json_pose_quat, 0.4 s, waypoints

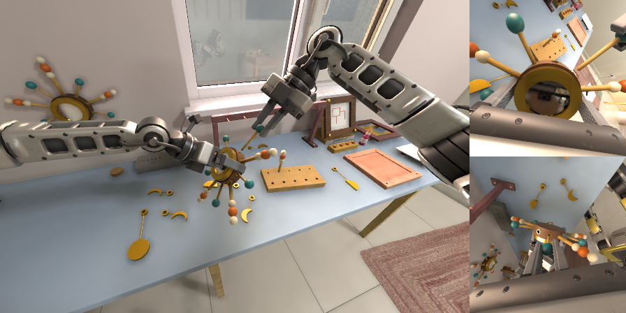R 493 -26 286, -18 55 -81, -69 -66 -30, 20. L 456 56 181, 29 -71 -65, -59 -66 46, 104. Base. Camera 126 8 486, 77 7 -63, 9 -100 0
{"right": {"position": [0.493, -0.026, 0.286], "rotation": [0.237, -0.891, 0.336, 0.190], "gripper": 0.020}, "left": {"position": [0.456, 0.056, 0.181], "rotation": [0.333, 0.875, -0.240, 0.256], "gripper": 0.104}, "base": [0.000, 0.000, 0.000]}

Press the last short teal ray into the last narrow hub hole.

{"right": {"position": [0.490, -0.020, 0.278], "gripper": 0.000}, "left": {"position": [0.455, 0.056, 0.182], "rotation": [0.334, 0.875, -0.240, 0.257], "gripper": 0.094}}
